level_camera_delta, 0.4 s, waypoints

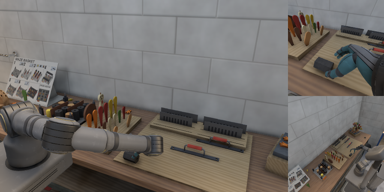R -21 595 833, -54 79 31, 49 0 87, 58, tips 12 4 105, 18 74 105, 3 74 105. Base. Camera 657, 0 38 93, 100 -1 0

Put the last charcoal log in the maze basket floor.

R478531513500500500501t500501500i500499500m500499500 B500500500
